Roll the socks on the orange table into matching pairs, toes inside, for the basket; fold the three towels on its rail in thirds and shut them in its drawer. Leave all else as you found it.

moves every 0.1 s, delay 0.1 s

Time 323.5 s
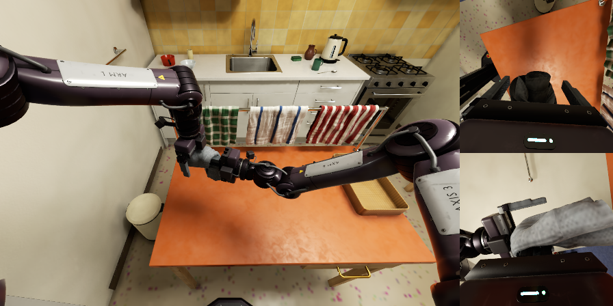C546 R476610352405500531496599487012e586555304 L471618354500600500532500595110e425521300 E500546

hold
hold
hold
L499500497497500501496
L499499496493500502500
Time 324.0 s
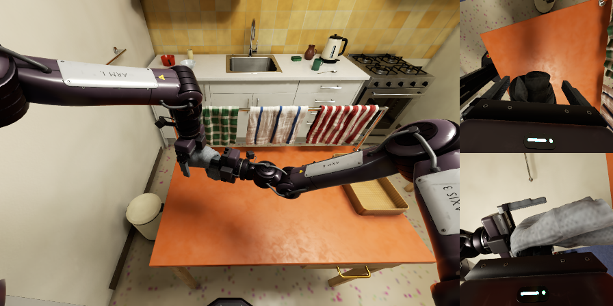C546 R476610352405500531496599487012e586555304 L471618354499600499532501595110e425521300 E500546

L500499496492500502500
L500499496492499502500
L499499495492499503500
L499498495493500503496
L499498495493500503500
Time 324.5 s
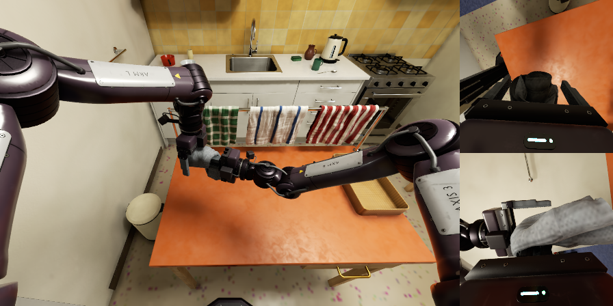C546 R476610352405500531496599487012e586555304 L471618352495599484531517594102e433523303 E500546

L499499496492500502496
L499500496492500502500
L500499496493500502496e531506502
L500498497
L500498498499500501496
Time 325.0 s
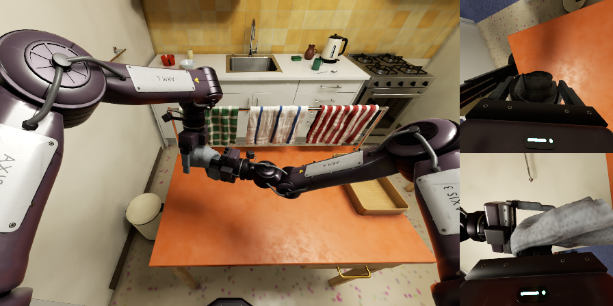C546 R475609352405500531496599487012e586554304 L471617351491595471530531590094e446525304 E500546

hold
L498500497500500500496
L498500498
L499500498500500500496
hold
